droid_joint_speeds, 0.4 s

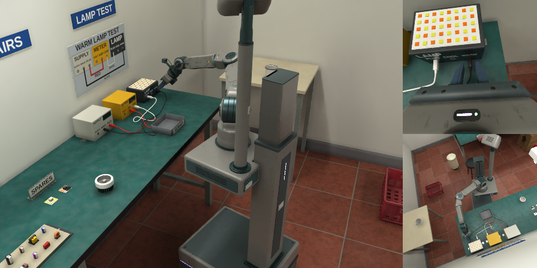R joints 61 77 70 72 117 -35 -12, 760 -269 61, 64 16 -75, 23 -97 -1, 26. Torso joints 478. Base. Camera -772 1277 1008, 54 -67 -51, -79 -62 -1

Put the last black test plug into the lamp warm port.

[0.39, -0.25, 0.16, 0.44, 0.10, -0.08, 0.02, 0.34, 0.000, 0.000, 0.000, 0.000]
